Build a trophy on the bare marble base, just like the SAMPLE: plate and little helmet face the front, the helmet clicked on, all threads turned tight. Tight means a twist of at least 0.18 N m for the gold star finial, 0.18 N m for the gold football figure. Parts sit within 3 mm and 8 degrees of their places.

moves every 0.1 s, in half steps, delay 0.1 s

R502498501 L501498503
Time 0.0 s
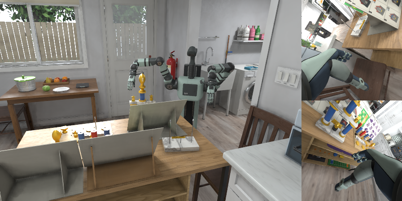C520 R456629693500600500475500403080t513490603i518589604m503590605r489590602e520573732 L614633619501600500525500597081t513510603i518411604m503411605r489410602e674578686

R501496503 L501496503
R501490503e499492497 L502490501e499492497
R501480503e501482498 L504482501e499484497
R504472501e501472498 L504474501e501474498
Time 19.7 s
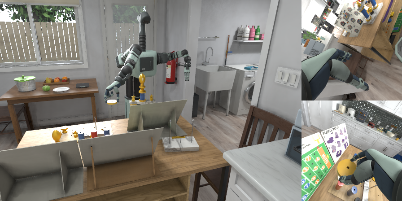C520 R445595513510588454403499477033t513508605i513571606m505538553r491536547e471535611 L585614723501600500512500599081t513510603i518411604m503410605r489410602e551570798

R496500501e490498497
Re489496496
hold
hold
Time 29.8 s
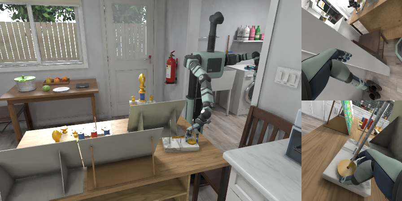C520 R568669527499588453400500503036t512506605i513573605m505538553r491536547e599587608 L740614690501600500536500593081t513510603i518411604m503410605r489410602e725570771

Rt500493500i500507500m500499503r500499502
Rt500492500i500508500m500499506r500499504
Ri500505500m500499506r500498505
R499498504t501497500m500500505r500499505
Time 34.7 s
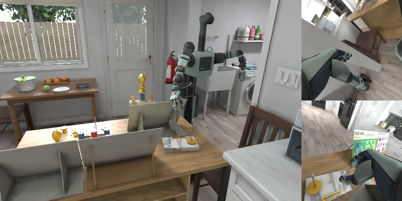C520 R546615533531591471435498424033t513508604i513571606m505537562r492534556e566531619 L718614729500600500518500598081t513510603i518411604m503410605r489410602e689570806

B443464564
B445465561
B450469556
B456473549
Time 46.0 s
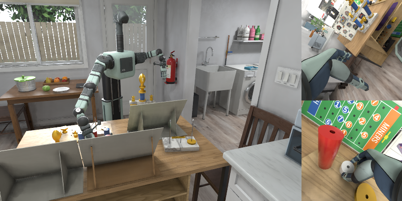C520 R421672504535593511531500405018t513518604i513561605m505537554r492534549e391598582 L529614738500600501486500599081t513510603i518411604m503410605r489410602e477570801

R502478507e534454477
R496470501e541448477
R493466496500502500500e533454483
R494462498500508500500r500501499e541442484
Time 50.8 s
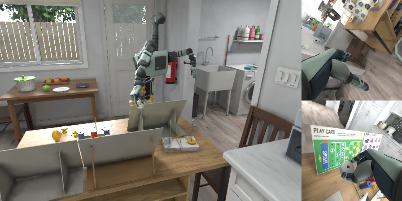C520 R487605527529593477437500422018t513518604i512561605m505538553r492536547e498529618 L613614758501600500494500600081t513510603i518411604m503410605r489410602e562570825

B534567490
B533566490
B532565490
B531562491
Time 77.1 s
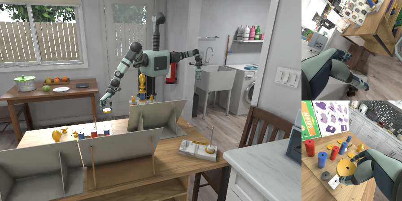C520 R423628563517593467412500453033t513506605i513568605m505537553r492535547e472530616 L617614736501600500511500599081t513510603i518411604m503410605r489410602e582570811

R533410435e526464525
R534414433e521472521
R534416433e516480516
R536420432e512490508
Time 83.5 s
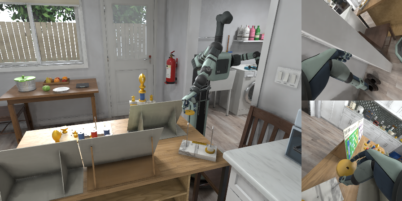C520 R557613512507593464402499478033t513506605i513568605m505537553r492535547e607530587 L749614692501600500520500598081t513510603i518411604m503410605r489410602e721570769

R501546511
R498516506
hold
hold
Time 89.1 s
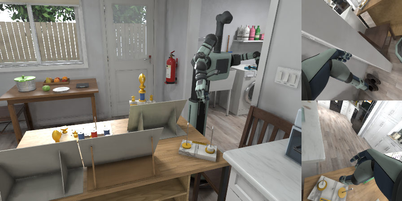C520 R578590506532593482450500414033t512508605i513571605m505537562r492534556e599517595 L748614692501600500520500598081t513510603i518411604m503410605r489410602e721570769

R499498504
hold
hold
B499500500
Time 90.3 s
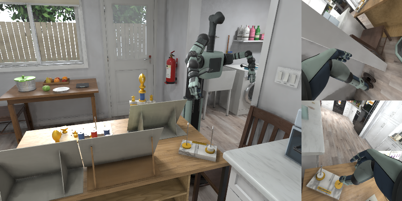C520 R569590523533593482453500412033t512508605i513571605m505537562r492534556e587517613 L735614712501600500518500598081t513510603i518411604m503410605r489410602e706570789

B432491508
B432491508
B434492508
B439492507
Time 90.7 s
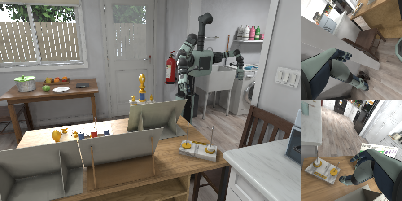C520 R556590544534593483455500411033t512508605i513571605m505537562r492534556e573517634 L718614737501600500516500599081t513510603i518411604m503410605r489410602e687570814

B446493506
B454494505
B463495505
B474497503
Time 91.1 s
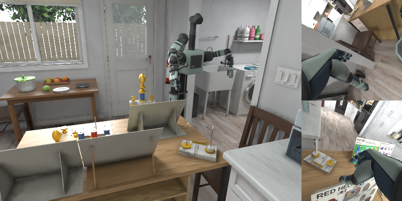C520 R545590563534593484456500410033t512508605i513571605m505537562r492534556e560517652 L703614759501600500514500599081t513510603i518411604m503410605r489410602e672570834

B485498502
B494498501
B499495500
B499490500
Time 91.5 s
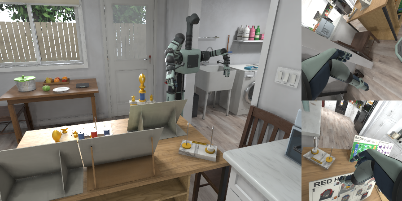C520 R541590568534593484457500410033t512508605i513571605m505537562r492534556e556517658 L698614765501600500513500599081t513510603i518411604m503410605r489410602e666570840

B496484500
B494477501
B493471501
B492465501
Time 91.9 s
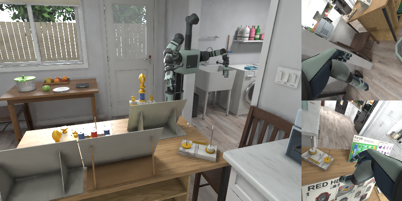C520 R537590565534593484457500410033t512508605i513571605m505537562r492534556e550517655 L693615762500600500514500599081t513510603i518411604m503410605r489410602e660570838

B490460501
B489456501
B488451501
B487447501
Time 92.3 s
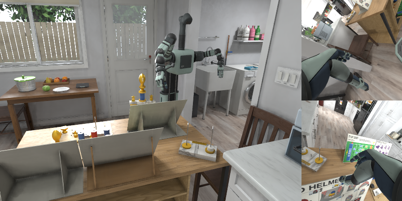C520 R521590560534593484457500409033t512508605i513571605m505537562r492534556e534517650 L677614757500600500513500599081t513510603i518411604m503410605r489410602e644570833

B486442502
B485439502
B485435501
B484433501
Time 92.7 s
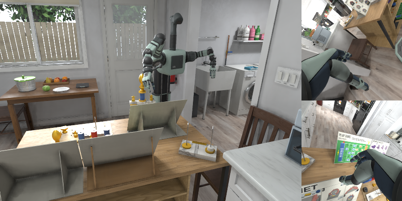C520 R498590552534593484458500409033t512508605i513571605m505537562r492534556e512517642 L654614750500600500513500599081t513510603i518411604m503410605r489410602e620570825

B484431502
B483429502
B482428502
B482427502
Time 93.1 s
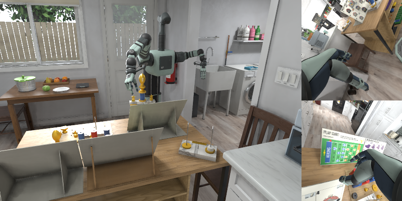C520 R471590542534593485458500409033t512508605i513571605m505537562r492534556e484517632 L626614741501600500512500599081t513510603i518411604m503410605r489410602e592570816

B482427502
B483427502
B483428502
B483429501
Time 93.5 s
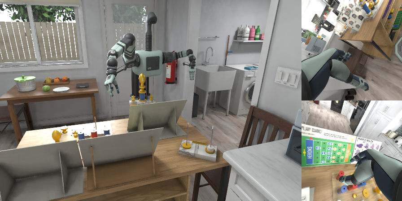C520 R442590531535593485459500409033t512508605i513571605m505537562r492534556e455517622 L595614731501600500512500599081t513510603i518411604m503410605r489410602e562570806

B483431501
B484434502
B485437502
B486440501
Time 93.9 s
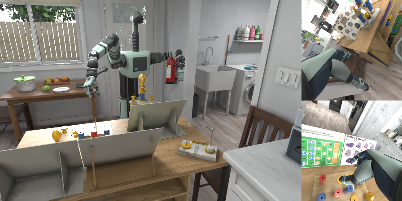C520 R415590521535593485459500409033t512508605i513571605m505537562r492534556e427517611 L567614721501600500511499599081t513510603i518411604m503410605r489410602e533570796

B487444501
B487447502
B488451502
B489457501
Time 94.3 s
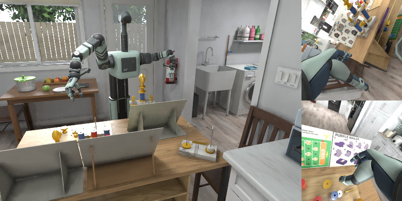C520 R393590512535593485460500408033t512508605i513571605m505537562r492534556e404517603 L544614713501600501511499599081t513510603i518411604m503410605r489410602e510570788

B491463500
B492468501
B494473501
B495479501
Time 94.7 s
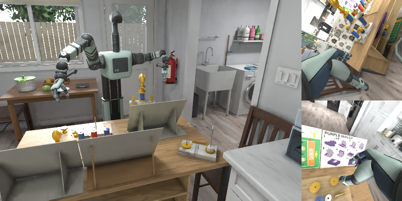C520 R377590506535593485460500408033t512508605i513571605m505537562r492534556e389517597 L528614708501600500511499599081t513510603i518411604m503410605r489410602e493570782

B497485500
B498491500
hold
hold
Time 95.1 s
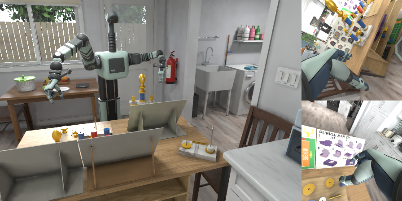C520 R370590503535593485460501408033t512508605i513571605m505537562r492534556e382517594 L521614705501600501510499599081t513510603i518411604m503410605r489410602e487570780

hold
hold
hold
hold
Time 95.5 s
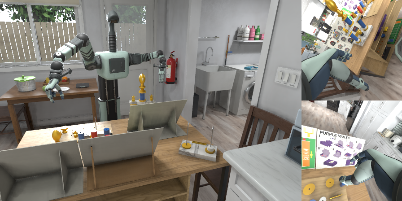C520 R371590504535593485460500408033t512508605i513571605m505537562r492534556e382517594 L522614706500600500510500599081t513510603i518411604m503410605r489410602e487570780

R495534515500486500500
R497568530500472500500
R496594532500464500500
R496600526500464500500
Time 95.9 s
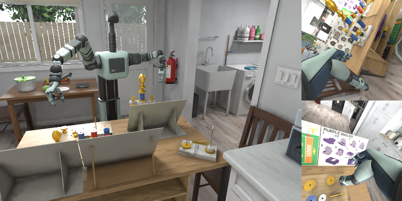C520 R371597507536593489469500405033t512508605i513571605m505537562r492534556e380519592 L522614706501600500510500599081t513510603i518411604m503410605r489410602e487570780

R495604522501464498500
R498602520501464498500
R496602518500466500500
R498604518500466500500
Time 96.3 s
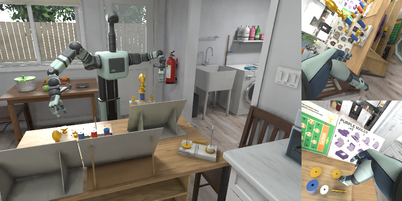C520 R370618511538593499495501400033t512508605i513571605m505537562r492534556e372532584 L522614705501600500510500599081t513510603i518411604m503410605r489410602e487570780

R499604516500464500500
R500604515498464499500
R498604514499464497500
R498600514501466498500
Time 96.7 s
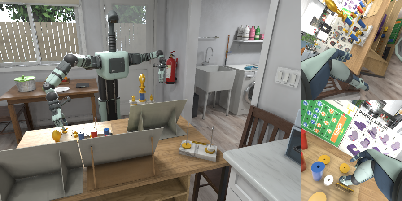C520 R371641515536593508521500402033t512508605i513571605m505537562r492534556e364552578 L522614706501600500510500599081t513510603i518411604m503410605r489410602e487570780

R498586512500472500500
R501570511500476500500
R505562510500478500500
R499542508498486499500
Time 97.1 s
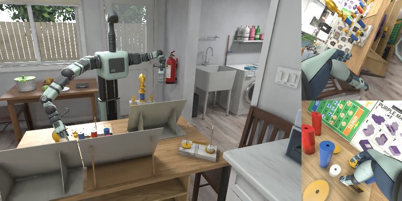C520 R370659517534593516541500409033t512508605i513571605m505537562r492534556e355575580 L521614705501600500510500599081t513510603i518411604m503410605r489410602e487570780

R495518503498494499500e479540521
Re491510508
hold
hold
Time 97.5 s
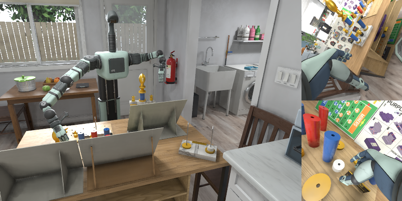C520 R370665518533593518547500412033t512508605i513571605m505537562r492534556e350587584 L521614705501600500510500599081t513510603i518411604m503410605r489410602e487570780

R501498503
hold
R505502504
R523512505
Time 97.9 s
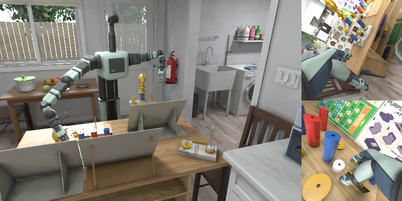C520 R370665518533593518547500412033t512508605i513571605m505537562r492534556e351586584 L522614705501600500510500599081t513510603i518411604m503410605r489410602e487570780

R540524506t500502500i500498500
R538534506t500505500i500495500
R522536505
R506522502t500504500i500495500
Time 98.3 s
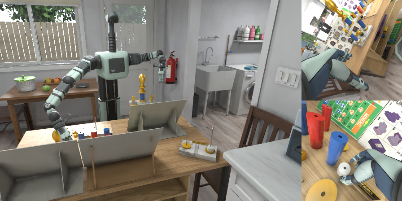C520 R377670518533593518547500412031t512509605i513569605m505537562r492534556e355588583 L522614705501600500510500599081t513510603i518411604m503410605r489410602e487570780

R497508501t500504500i500495500
R497500501t500504500i500495500
Rt500504500i500495500
Rt500504500i500495500
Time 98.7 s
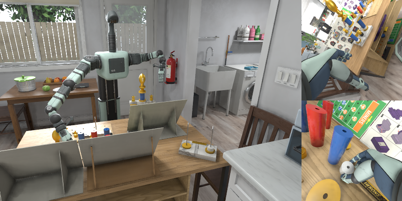C520 R377673518533593518547500412023t513514605i513563605m505537562r492534556e354593585 L521614706501600500510500599081t513510603i518411604m503410605r489410602e487570780

Rt500505500i500495500
Rt500504499i500496499r500500499
R499500502t501508498i501492498m500500498r500500498
Rt501511497i502489497m500500497r500500497
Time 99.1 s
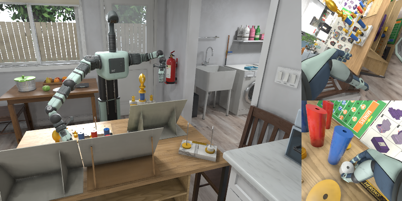C520 R377673518533593518547500412020t513516605i513561606m505537562r492534556e354593585 L522614705501600500510500599081t513510603i518411604m503410605r489410602e487570780

hold
R501492503t500512498i501489498m500500497r500500498
R499470502m500500497r500500498
R498444499500504500500r500500498
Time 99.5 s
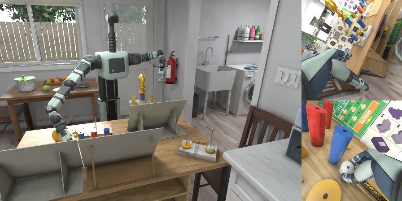C520 R377673518533593518547500412019t513516604i514560605m505537559r492534553e354593585 L521614705501600500510500599081t513510603i518411604m503410605r489410602e487570780

R491426495500516500500
R483416493500528500500t501511498i501488497m500500497r500500498
R480416491499536502500
R480418491499538502500
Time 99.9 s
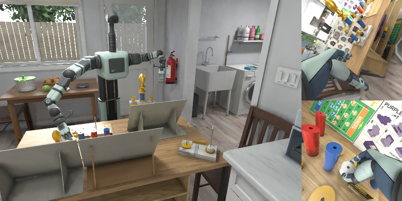C520 R376659517535593514538500407018t512517604i513560605m505537557r492534551e360571578 L522614705501600500510499599081t513510603i518411604m503410605r489410602e487570780

R480420491500538500500m500500498r500501498
R480420490502536501500
R481420488502536501500
R480422490500538500500
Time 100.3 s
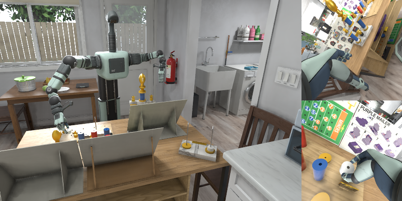C520 R372642514537593504511500401018t513517604i512560605m505537554r492535549e363549579 L522614706501600500510500599081t513510603i518411604m503410605r489410602e487570780

R478422489500538500500m500501499r500501499
R479422487500536500500
R478422485500536500500
R476424484500536500500
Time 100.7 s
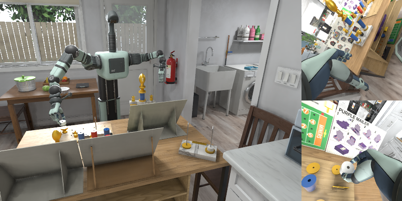C520 R367626511537593494484500401019t513517604i512560605m505538553r492536548e367533584 L522614706501600500510500599081t513510603i518411604m503410605r489410602e487570780

R474426483500538500500
R473426481499538502500
R471426480499536502500
R471424480500536500500
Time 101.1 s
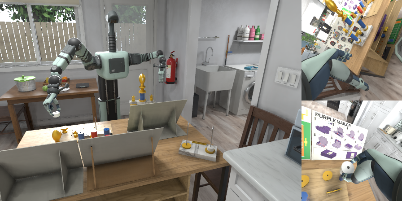C520 R362611507534593484458500409019t513517604i512560605m505538552r492536547e371523589 L522614706501600500510500599081t513510603i518411604m503410605r489410602e487570780

R471426480500538500500
R469430478500538500500
R462444473500536500500
R457462470500534500500
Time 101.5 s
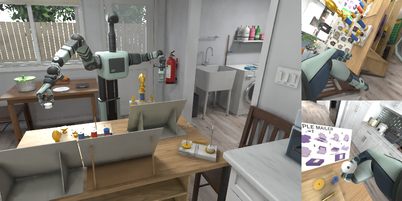C520 R356595502529593476435501424019t513517604i512560605m505538552r492536547e375518593 L522614706501600500510500599081t513510603i518411604m503410605r489410602e487570780

R469482480500522500500
hold
R497500501
R499500502499500502500
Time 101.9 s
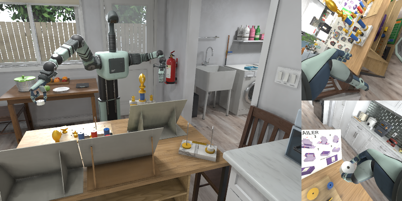C520 R350590498525592471423501436019t513517604i512560605m505538552r492536547e374519592 L522614705501600500510499599081t513510603i518411604m503410605r489410602e487570780

R499498502
hold
B501503500
B502508500
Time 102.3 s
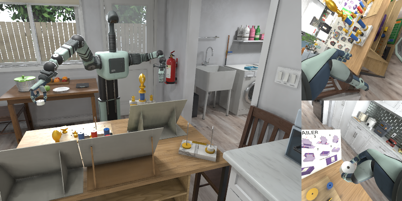C520 R350590498524593471423500436019t513517604i512560605m505538552r492536547e375519592 L522614706501600500510500599081t513510603i518411604m503410605r489410602e487570780

B503514499
B505520499
B507526499
B508531499
